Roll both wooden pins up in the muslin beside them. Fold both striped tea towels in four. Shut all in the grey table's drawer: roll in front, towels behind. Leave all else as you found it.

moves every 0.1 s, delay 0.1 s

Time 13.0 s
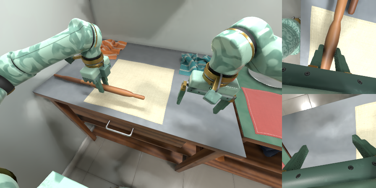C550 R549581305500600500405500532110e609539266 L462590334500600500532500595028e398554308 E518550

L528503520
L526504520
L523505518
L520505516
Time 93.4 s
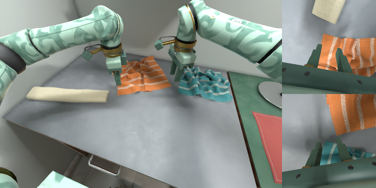C550 R536580342500600500479500598036e578530282 L477585341500600500482500598036e409540316 E518550

R500499500
hold
hold
R500500499 L500500499
R500506500e501497501 L500506499e500500502
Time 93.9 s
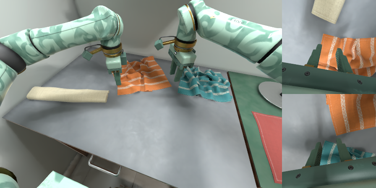C550 R536580342500600500479500598036e578530282 L477585341500600500483500598036e409540316 E518550

R500515500499500500500e503497503 L500514500499500501500e498501504
R500520500e505499505 L500519500e498505506
R500517500e506500504 L500517500500500500500e497506506
R500507499501501500500e504495501 L500508498e496502503
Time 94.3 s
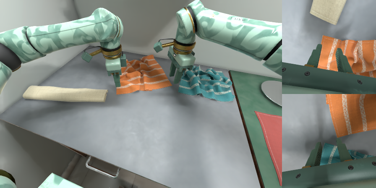C550 R536581340500600499479501598036e578525281 L476586339499600499483501598036e408537315 E518550

R500499497e501492499 L499500498e498497501
hold
hold
hold
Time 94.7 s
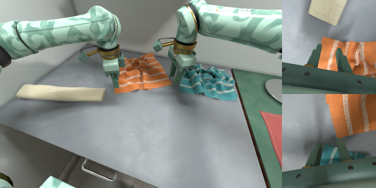C550 R535579338500600500480500598036e578520279 L475584337500600500483500599036e407533314 E518550

hold
R498501503500499500500 L500500499
R497505507500498500500 L501502500501499500500
R496510512500497500500 L501506501501498500500
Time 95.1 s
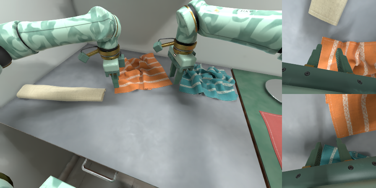C550 R535580338500600500479500598036e578520280 L475585337500600500483500599036e407533314 E518550

R496513516500497500500 L501508501500498500500
R494514518500496500500 L500509501500498500500
R494515518501496500500 L500509500500498499500
R495515514501497500500 L501509500500498499500
